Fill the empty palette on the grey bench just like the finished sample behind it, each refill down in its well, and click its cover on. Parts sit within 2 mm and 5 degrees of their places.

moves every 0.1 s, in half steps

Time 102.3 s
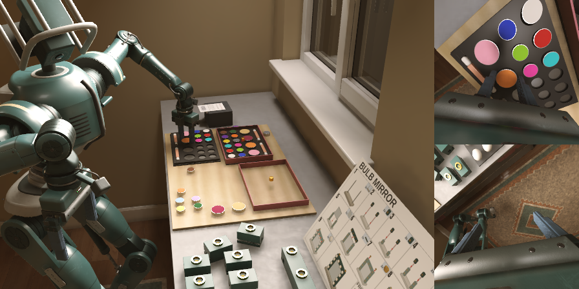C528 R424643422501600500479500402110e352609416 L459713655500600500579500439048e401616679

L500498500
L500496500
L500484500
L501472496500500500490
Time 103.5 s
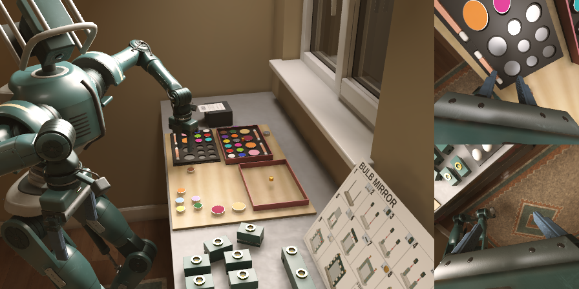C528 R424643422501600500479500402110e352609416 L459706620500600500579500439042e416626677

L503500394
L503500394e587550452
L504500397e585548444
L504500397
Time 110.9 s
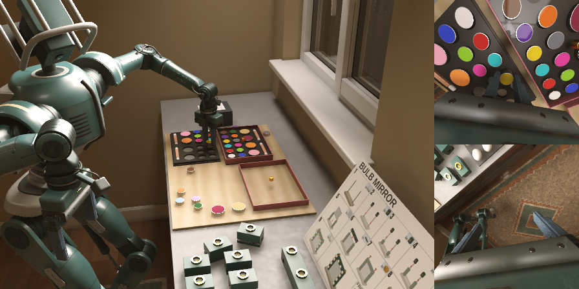C528 R424643422501600500479500402110e352609416 L483710645500600500579500439028e419629675

L500512500
L500510500
L500508500
L500506500
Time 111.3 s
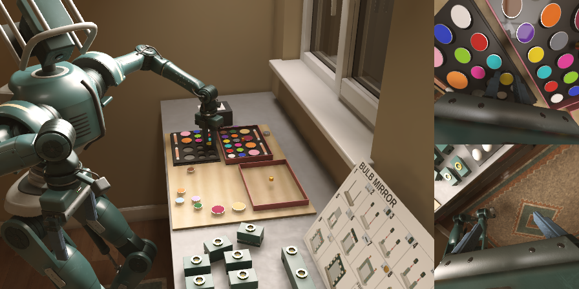C528 R424643422501600500479500402110e352609416 L483712645501600500579500439028e420629675

hold
hold
hold
L500500500499500502509
L500498500
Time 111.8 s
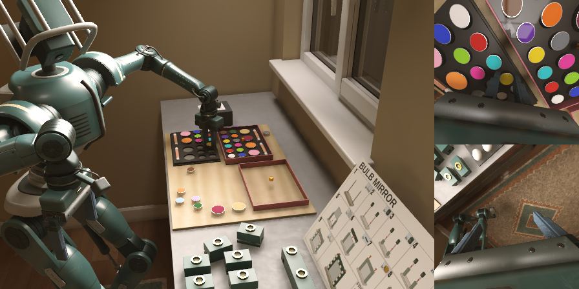C528 R424643422501600500479500402110e352609416 L483713645500600500579500439031e420630675

L500496500
L500496500
L500488500
L500480500
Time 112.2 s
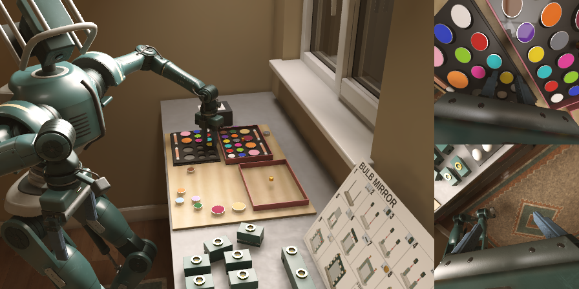C528 R424643422501600500479500402110e352609416 L483712645500600500579500439037e420629675

L500476500
L500474500500498500505
L506476502499490502500
L511482505496480502500
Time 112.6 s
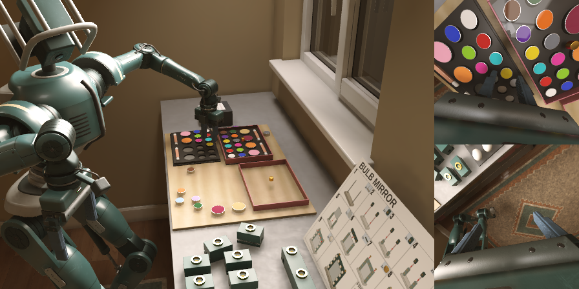C528 R424643422501600500479500402110e352609416 L483707645500600499580500440042e419628676

L521488509495472504500
L527490510495466504500
L529492510493464503500
L529494510493464503500
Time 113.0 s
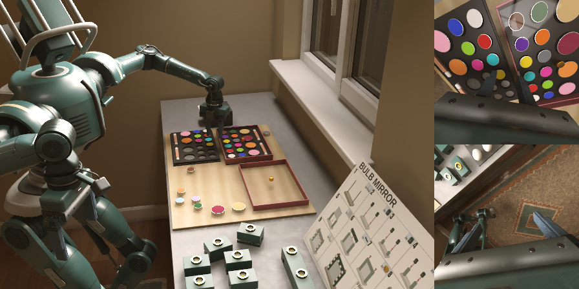C528 R424643422501600500479500402110e352609416 L488704647498600495591500459042e421629675

L531496511492464502500
L533498512493464500500
L533498512493466500500
L532498509493466500500e517502492
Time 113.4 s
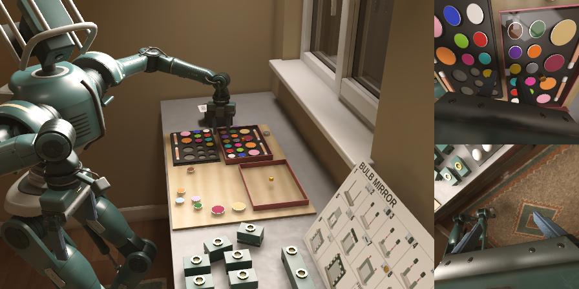C528 R424643422501600500479500402110e352609416 L496703649499599488599500489042e425631673

L533498512493464500500e517500492
L533500512493464500500
L533500512493466500500
L534500510492466497500
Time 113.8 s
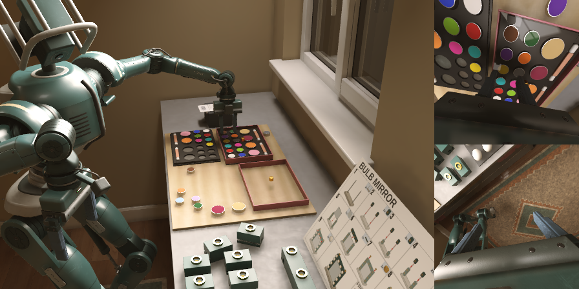C528 R424643422501600500479500402110e352609416 L503703652502598482599501516042e429632671

L534500510493464496500
L533500512494464498500
L534500513492464497500
L534500513493466496500
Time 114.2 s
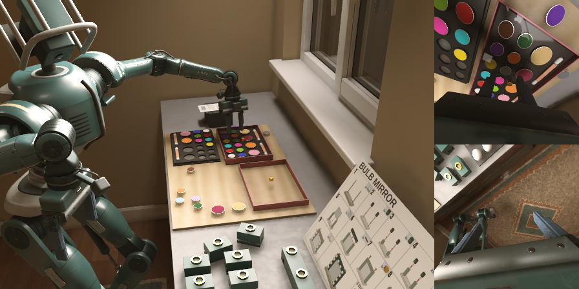C528 R424643422501600500479500402110e352609416 L510703655510597478591501542042e431634669

L533498512493466496500
L536498512494464494500
L536500514496464495500
L533500515496466495500
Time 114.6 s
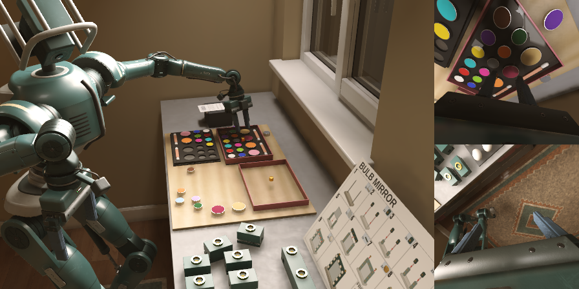C528 R424643422501600500479500402110e352609416 L518703658519595477576500565042e434635668

L534500513494466494500
L535500516494464494500
L535500516496464492500
L534498513496464492500
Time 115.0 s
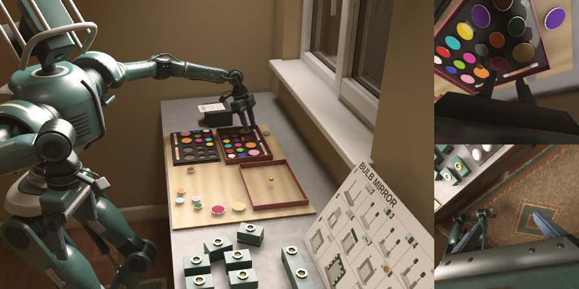C528 R424643422501600500479500402110e352609416 L525703660528594479558501581042e436636666

L533498515497464493500
L535500516498464492500
L535502516498466492500
L534502518498466492500
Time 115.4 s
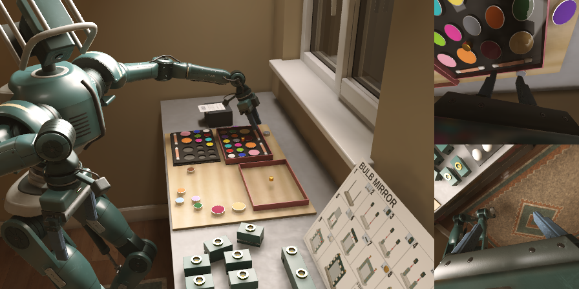C528 R424643422501600500479500402110e352609416 L533703664539591487531500595042e438638664

L534502518498464492500
L532502517500464493500
L531502515500464493500
L529504514500466493500
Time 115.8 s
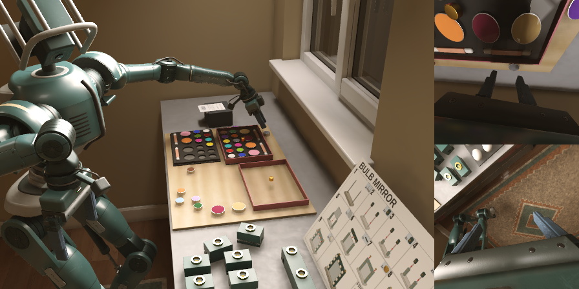C528 R424643422501600500479500402110e352609416 L540703668546589498504500600042e442639661

L522506514500470493500
L513508509502478494500
L507512504502488497500
L502516501
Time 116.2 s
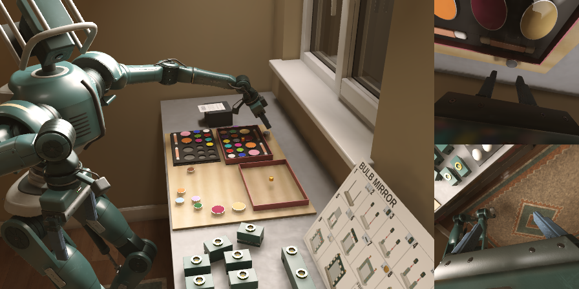C528 R424643422501600500479500402110e352609416 L544705670550587506488500599042e444640659

L500514500
L500508500
hold
hold
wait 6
